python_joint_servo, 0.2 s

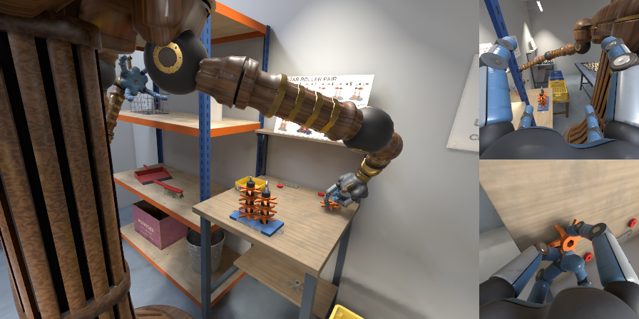R joints 51 75 -104 56 113 -65 -41, 790 -417 31, 6 45 -89, 79 53 32, 0, tips 0 23 146, 37 -3 180, -3 34 179, 27 1 109. L joints 89 30 -38 134 151 -97 106, 301 303 550, -6 -100 4, -74 7 67, 195, tips 0 110 179, 110 0 179, 0 -110 179, -110 0 179. Torso joints 401. Base. Camera -200 -653 495, 74 61 -28, 65 -76 4
right.servo_j([0.895, 1.305, -1.815, 0.971, 1.979, -1.142, -0.714])
right.gripper.move(0.000)
right.move_thumb(0.000, 0.023, 0.146)
right.move_index(0.037, -0.003, 0.180)
right.move_middle(-0.003, 0.034, 0.179)
right.move_ring(0.027, 0.001, 0.109)
left.servo_j([1.559, 0.527, -0.664, 2.338, 2.633, -1.692, 1.851])
left.gripper.move(0.195)
left.move_thumb(0.000, 0.110, 0.179)
left.move_index(0.110, 0.000, 0.179)
left.move_middle(0.000, -0.110, 0.179)
left.move_ring(-0.110, 0.000, 0.179)
torso.move(0.401)
base.move(0.000, 0.000, 0.000)

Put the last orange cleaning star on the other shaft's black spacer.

right.servo_j([1.009, 1.353, -1.843, 1.221, 1.938, -1.103, -0.582])
right.move_thumb(0.000, 0.026, 0.142)
right.move_index(0.030, 0.001, 0.178)
right.move_middle(0.001, 0.028, 0.177)
right.move_ring(0.026, 0.000, 0.113)
